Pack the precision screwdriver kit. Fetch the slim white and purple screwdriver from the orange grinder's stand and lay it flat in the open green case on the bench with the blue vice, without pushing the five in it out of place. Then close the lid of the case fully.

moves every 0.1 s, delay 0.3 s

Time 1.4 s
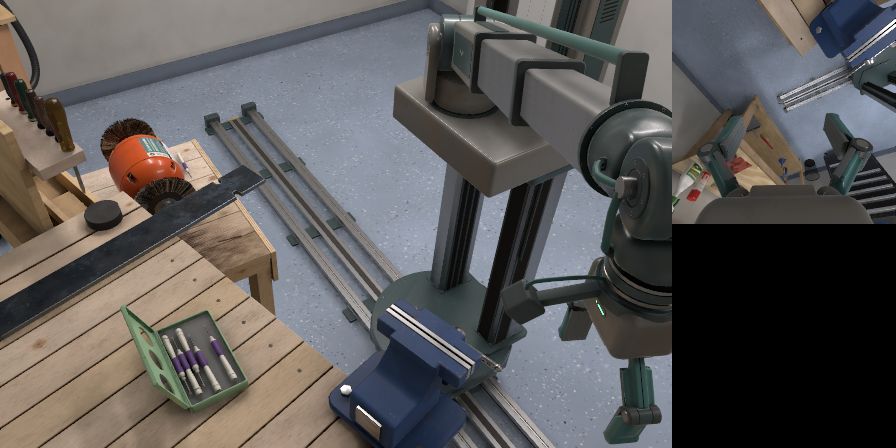C543 R558623334499600499489501599096e560575358

hold
R494500506500501501500
R484500516499502502500
R469500531497503505500
R455501546496505508500
R444502558495506511500
R439503565495507513500
R436503568495508514500
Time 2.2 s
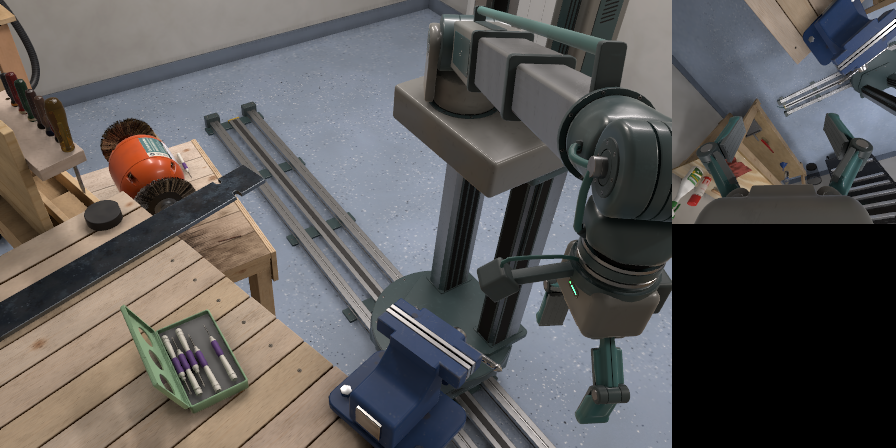C543 R551623341495600497492503600096e557575363

R436504570495508515500
R437505571496509516500
R438506572497509517500
R439507572498509517500
R440508573499509517500
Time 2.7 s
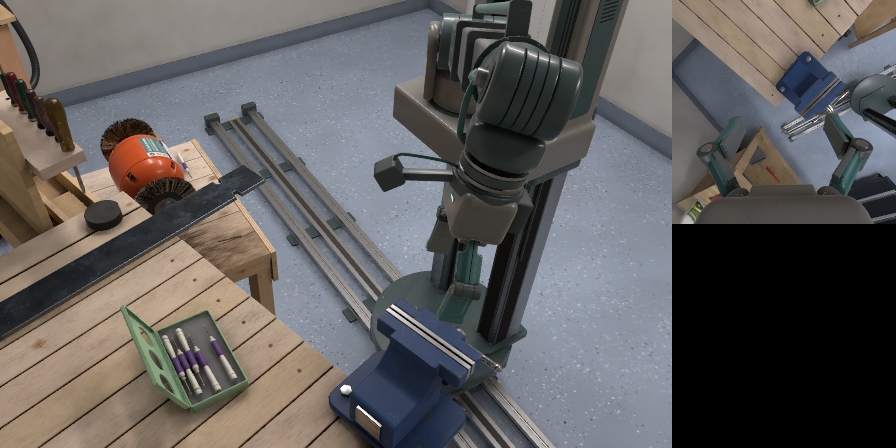C543 R524625369475596490502510599096e543579393

R441509574500510517500
R442510575501510517495
R443512576503511516500
R444513576504512515490
R446515577505513513500
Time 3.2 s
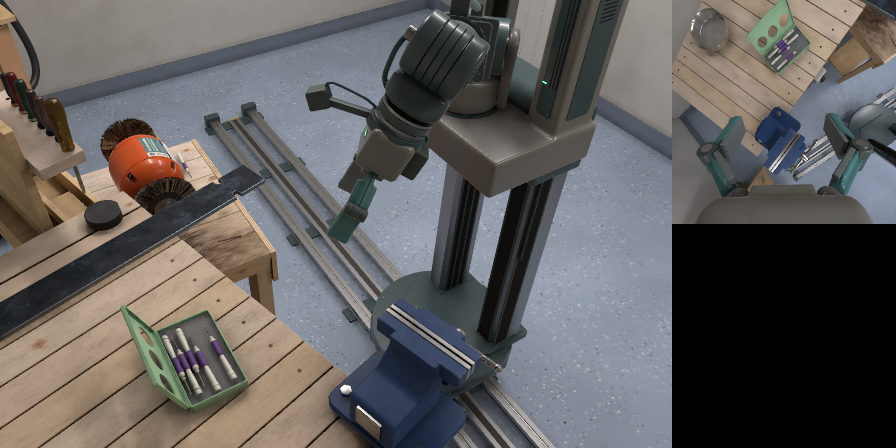C543 R498628400452587493512515598096e532588424

R448516578506513512493
R450518579508514510500
R451519579508514508494
R453521580509515506500
R454523581509516504494
